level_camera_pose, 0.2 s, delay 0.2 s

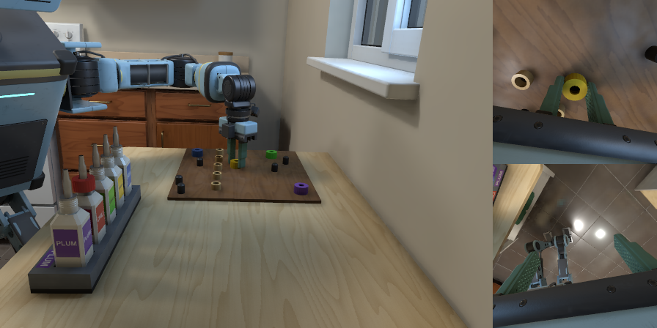R -540 112 454, 0 100 0, -60 0 -80, 110. L -14 346 1042, 0 100 1, 67 0 -75, 33. Base. Camera 1153, 1 32 95, 100 -4 0
R365528363500600500440500420110 L497587510500600501567500425033 B500500500

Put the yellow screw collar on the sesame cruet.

L496584510500600501570500428019
